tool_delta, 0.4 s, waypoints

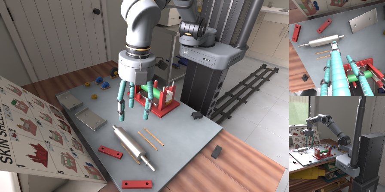R -27 360 391, -7 100 -6, -94 -5 33, 74. Base. Camera 467, 2 60 80, 100 -3 0

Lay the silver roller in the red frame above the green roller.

R559480534497505500500 B500500500
